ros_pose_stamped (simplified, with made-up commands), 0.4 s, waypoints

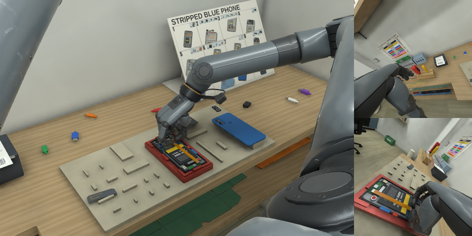R 494 -332 38, 0 3 -100, 59 80 2, 0, tips 17 34 108, 25 57 109, 6 44 67, -13 41 59. L 517 194 447, 0 0 -100, -100 0 0, 96, tips 17 13 122, 29 -106 123, 6 -107 125, -18 -107 121. Base. Camera 125 413 662, 36 -76 -55, -90 -43 1
right_pose: {position: {x: 0.4936, y: -0.3322, z: 0.0377}, orientation: {x: -0.313, y: -0.950, z: -0.013, w: 0.003}}
right_gripper: {position: 0.0000}
right_thumb: {thumb_x: 0.0168, thumb_y: 0.0343, thumb_z: 0.1078}
right_index: {index_x: 0.0249, index_y: 0.0573, index_z: 0.1094}
right_middle: {middle_x: 0.0056, middle_y: 0.0441, middle_z: 0.0670}
right_ring: {ring_x: -0.0134, ring_y: 0.0413, ring_z: 0.0595}
left_pose: {position: {x: 0.5168, y: 0.1939, z: 0.4465}, orientation: {x: 0.707, y: -0.707, z: 0.000, w: 0.000}}
left_gripper: {position: 0.0960}
left_thumb: {thumb_x: 0.0169, thumb_y: 0.0126, thumb_z: 0.1220}
left_index: {index_x: 0.0291, index_y: -0.1060, index_z: 0.1235}
left_middle: {middle_x: 0.0056, middle_y: -0.1069, middle_z: 0.1246}
left_ring: {ring_x: -0.0180, ring_y: -0.1070, ring_z: 0.1210}
base: {forward: 0.0000, left: 0.0000, turn_left: 0.000}

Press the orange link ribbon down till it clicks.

right_pose: {position: {x: 0.4930, y: -0.3323, z: 0.0413}, orientation: {x: -0.313, y: -0.950, z: -0.013, w: 0.003}}
right_gripper: {position: 0.0032}
right_thumb: {thumb_x: 0.0167, thumb_y: 0.0329, thumb_z: 0.1078}
right_index: {index_x: 0.0247, index_y: 0.0610, index_z: 0.1094}
right_middle: {middle_x: 0.0056, middle_y: 0.0440, middle_z: 0.0739}
right_ring: {ring_x: -0.0132, ring_y: 0.0404, ring_z: 0.0663}
left_pose: {position: {x: 0.5168, y: 0.1938, z: 0.4465}, orientation: {x: 0.707, y: -0.707, z: 0.000, w: 0.000}}
base: {forward: 0.0000, left: -0.0001, turn_left: 0.000}
